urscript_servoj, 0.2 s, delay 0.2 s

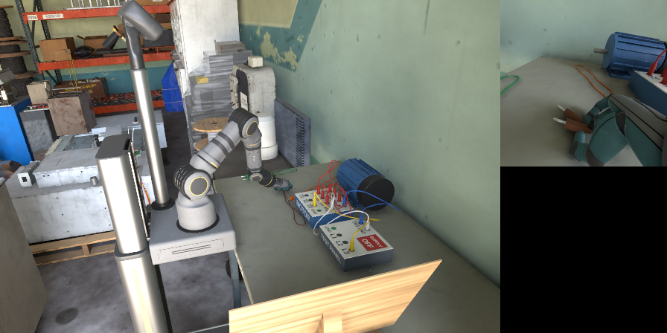R joints -18 48 24 114 40 -40 13, 467 305 -2, 20 54 -82, 94 -34 0, 5, tips 15 28 89, 15 54 91, 5 37 53. Torso joints 587. Base. Camera 39 -1062 764, 18 89 -41, 97 -23 -6
servoj([-0.3126, 0.8369, 0.4230, 1.9958, 0.7047, -0.6952, 0.2344])
rq_move(239)
set_thumb([0.015, 0.028, 0.089])
set_index([0.015, 0.054, 0.091])
set_middle([0.005, 0.037, 0.053])
set_torso([0.587])
set_base([0.000, 0.000, 0.0000])

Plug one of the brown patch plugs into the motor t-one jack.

servoj([-0.3140, 0.8331, 0.4233, 1.9943, 0.7120, -0.6888, 0.2296])
rq_move(215)
set_thumb([0.014, 0.015, 0.100])
set_index([0.013, 0.065, 0.102])
set_middle([0.005, 0.036, 0.059])
set_base([0.000, 0.000, -0.0001])
